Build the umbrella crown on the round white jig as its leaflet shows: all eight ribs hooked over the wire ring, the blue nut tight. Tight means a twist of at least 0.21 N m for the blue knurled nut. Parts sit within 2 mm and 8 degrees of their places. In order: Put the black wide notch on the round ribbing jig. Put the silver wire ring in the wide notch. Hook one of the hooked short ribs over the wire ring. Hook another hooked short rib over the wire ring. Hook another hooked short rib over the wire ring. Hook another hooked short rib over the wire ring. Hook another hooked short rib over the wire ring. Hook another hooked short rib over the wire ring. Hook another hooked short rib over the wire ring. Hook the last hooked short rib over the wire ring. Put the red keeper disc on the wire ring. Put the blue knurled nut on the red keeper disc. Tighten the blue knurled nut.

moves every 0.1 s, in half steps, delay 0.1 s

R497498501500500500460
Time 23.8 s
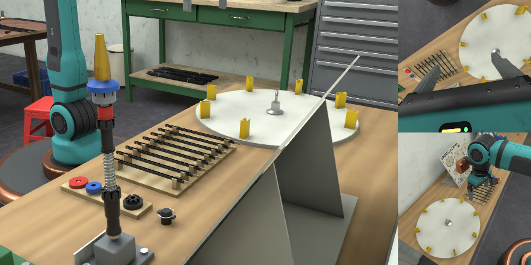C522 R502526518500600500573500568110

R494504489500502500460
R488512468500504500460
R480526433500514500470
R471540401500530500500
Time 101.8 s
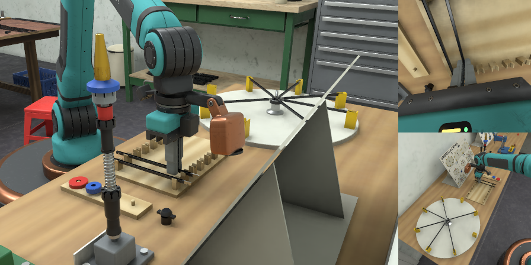C522 R487592430501600500551500586004

R501476503500500500500
R501452503500500500504
R507416514
R515400534
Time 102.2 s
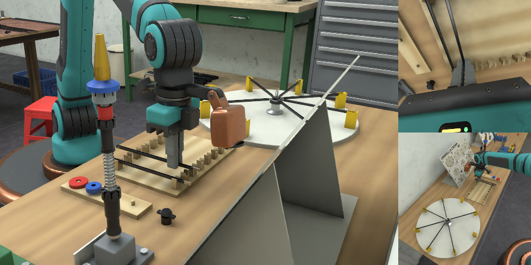C522 R488587430501600500551500586004

R534414573
R553448609
R566478632
R568492638
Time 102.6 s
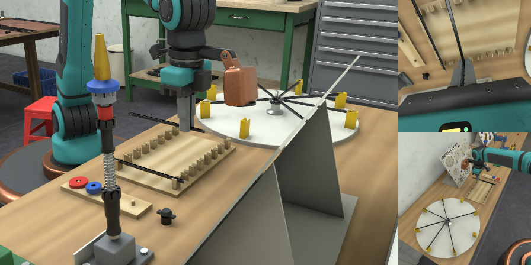C522 R495574444500600500551500586004

R568498638
R568498638
R568498638
R567498640
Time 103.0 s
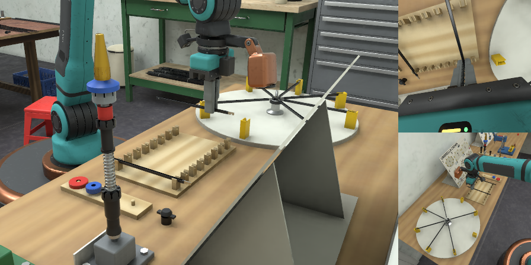C522 R507574469500600499551501586004

R567498640
R568498638
R568498638
R568498638
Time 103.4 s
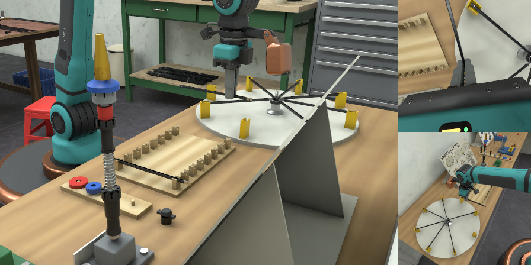C522 R520574494500600499551501586004

R568500638
R564502636
R561506625
R552512610
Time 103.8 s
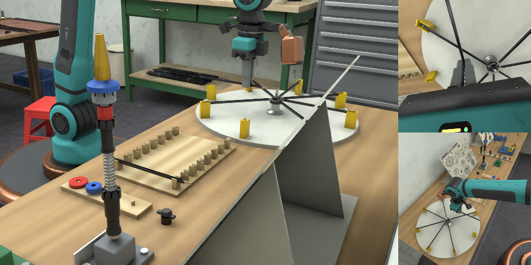C522 R532574519500600499551501586004

R537522577
R523526546
R509520519
hold
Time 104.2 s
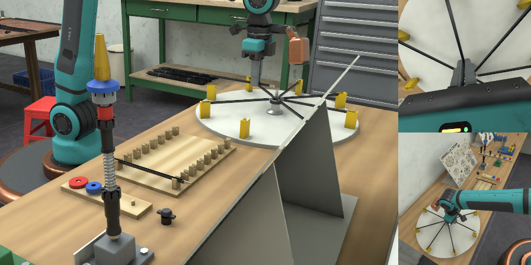C522 R539578532500600500551500586004

hold
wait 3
R496498498
hold
hold
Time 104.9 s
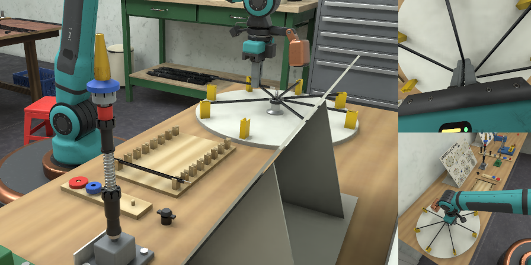C522 R539579532500600500551500586004

R496496498
hold
hold
hold
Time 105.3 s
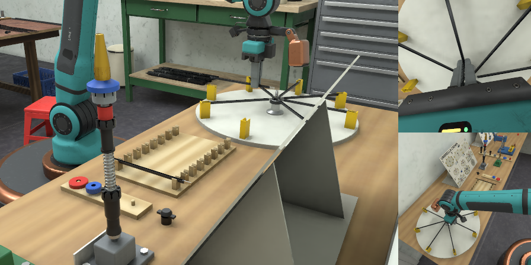C522 R539579532500600500551500586004

R497514501
R498528499
R498532499
R498524499
R497516501
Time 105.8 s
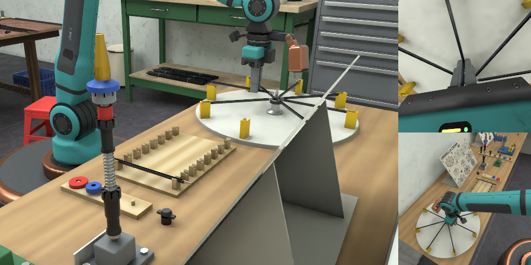C522 R539583532500600500551500586004

R497512501
R497506501
hold
hold
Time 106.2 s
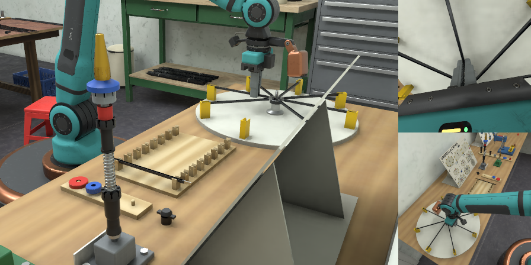C522 R539586532500600500551500586004

R498498499500500500514
hold
hold
hold
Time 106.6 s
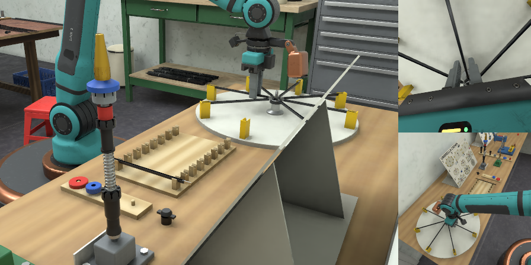C522 R539586532500600500551500586018

R497494501
R497474501
R494452495
R477434460
R458436421
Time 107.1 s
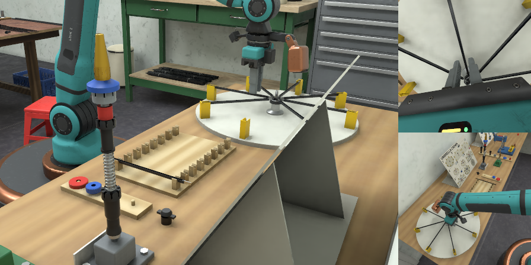C522 R538581531500600500551500586018

R440454383
R431476369
R426492360
R426496357
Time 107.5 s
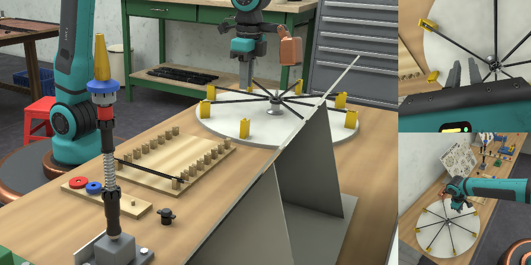C522 R528574511500600501551499586018

R426498357
R426498357
R426500357
R426500357
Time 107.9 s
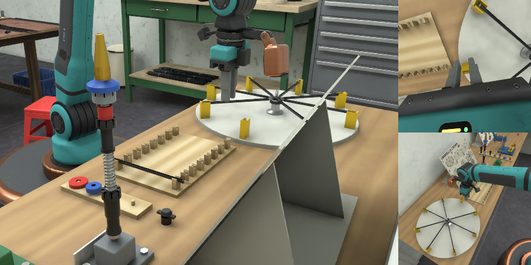C522 R515574485501600501551499586018

R426500357
R426498357
R426498357
R426500357
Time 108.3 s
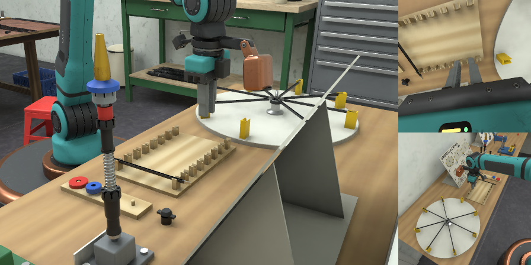C522 R501574459501600501551499586018

R428504356
R428514361
R439536381
R451556406
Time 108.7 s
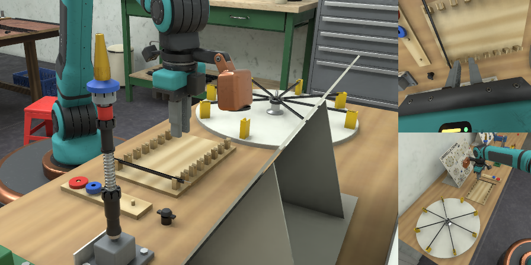C522 R488575433501600501551499586018

R471564444
R487554476
R497532496
hold
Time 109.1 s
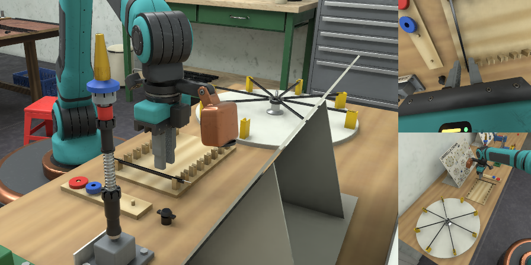C522 R483586423500600501551499586018

R501502503
hold
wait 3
R503496504
hold
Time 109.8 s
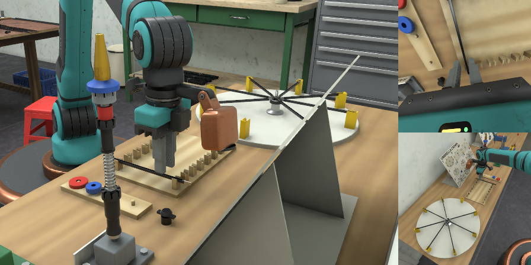C522 R483587423500600500551500586018

hold
hold
R498512504
R498526504
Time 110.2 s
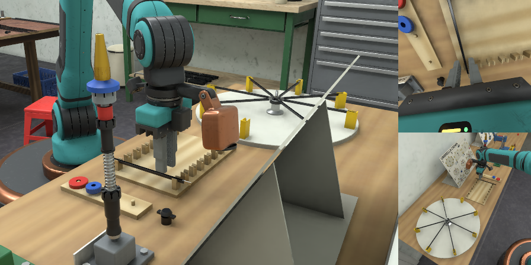C522 R484587424500600500551500586018

R499530502
R500522500500500500494
R499510502
R500502504500500500495
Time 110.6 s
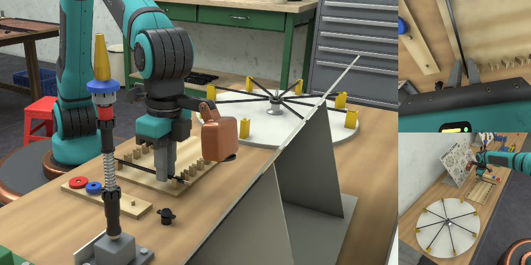C522 R484592424500600500551500586012

R501498503498500499496
R501496503498500499497
hold
R499498502500500500497
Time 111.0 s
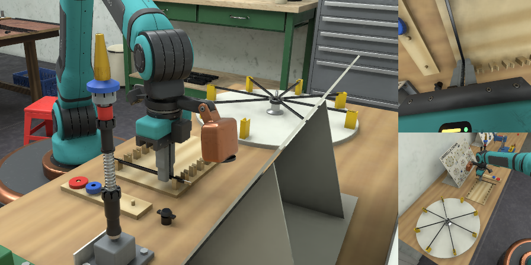C522 R484593424500600500551500586004

hold
R499494502
R499474502500500500504
R502448505
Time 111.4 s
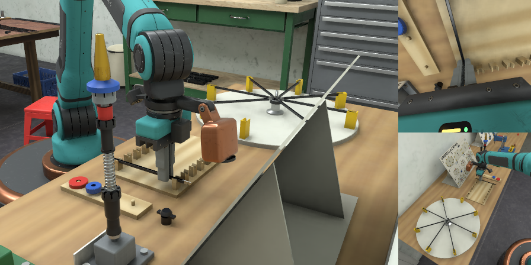C522 R484592424500600500551500586004

R511414518500498500500
R526398539500490500500
R549414574500472500500
R573450605500452500500
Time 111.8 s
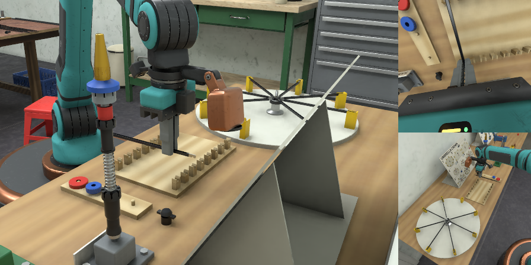C522 R486578428500600500547500588004

R587482625500436500500
R591494631500428500500
R590498633500424500500
R589498635503424499500
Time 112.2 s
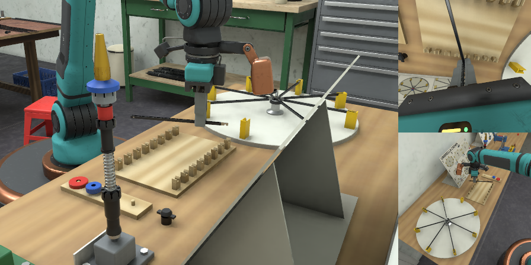C522 R502574449500600499509501600004

R590498633503424499500
R590498633503424499500
R592500634501422498500
R590500633503422499500
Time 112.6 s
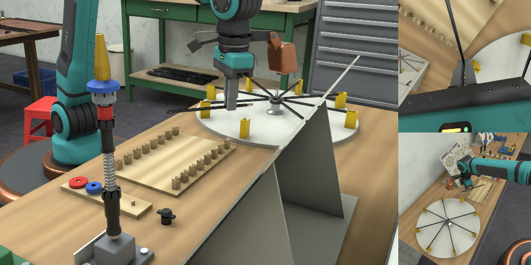C522 R518574473500600499462500592004

R591498631503422499500
R589500630503426499500
R585506621501438498500
R574514607501454498500
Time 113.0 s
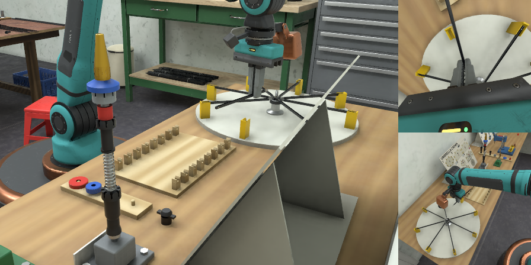C522 R535574497500600500423500564004

R552524577503474499500
R531528547502488501500
R512520521
hold
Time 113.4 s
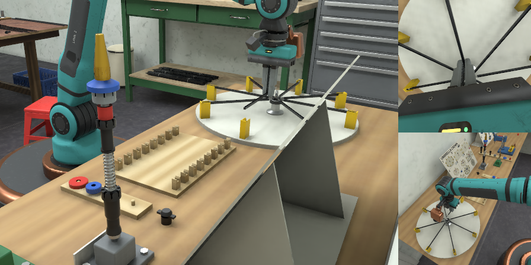C522 R544578510499600500414499551004

R497500501501500498500
hold
hold
hold
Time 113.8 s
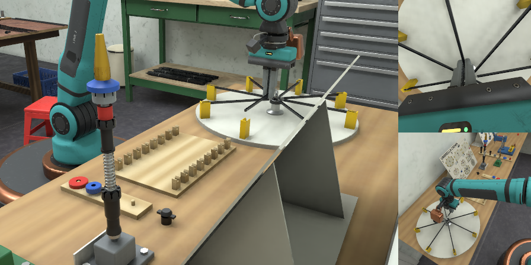C522 R544579511500600500414500551004

hold
R496498498
hold
hold
R496496498
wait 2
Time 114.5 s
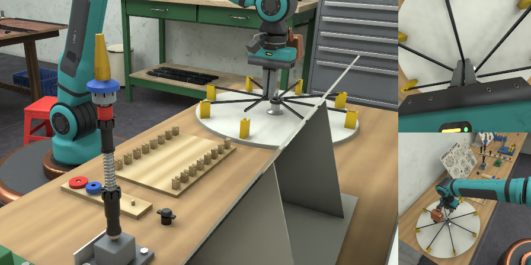C522 R544579510500600500414500551004

hold
R498512499
R498528499
R498534499
R497526501
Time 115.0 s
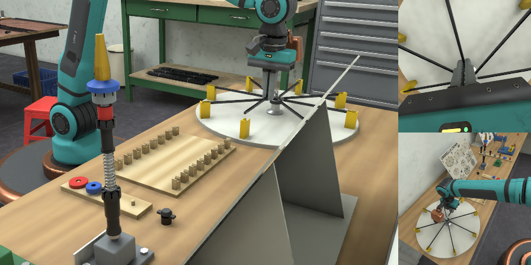C522 R544581510500600500414500551004

R497516501
R497512501
hold
hold
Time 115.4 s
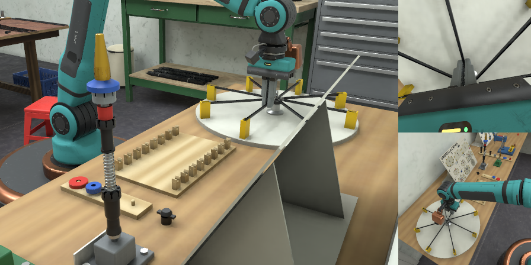C522 R544586510500600500414500551004

hold
R498498499500500500514
hold
hold
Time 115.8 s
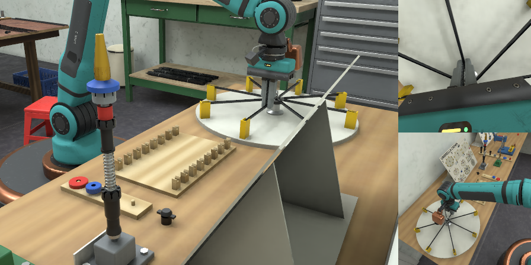C522 R544586510500600500414500551014

hold
R497484501
R497462501
R478442485500502500500
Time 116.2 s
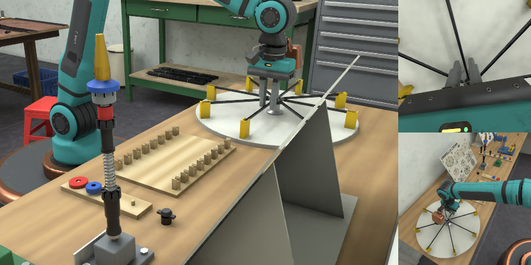C522 R544585510500600500414500551018

R447432458500506500500
R413444426500514500530
R394464406500524500500
R382486398500532500500
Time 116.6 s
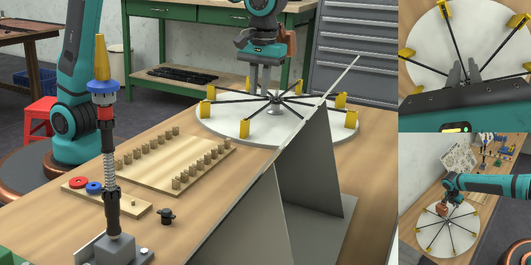C522 R534574501500600500417500555028

R379496395500536500500
R375498395498538499500
R377498394497538501500
R376498396499538502500
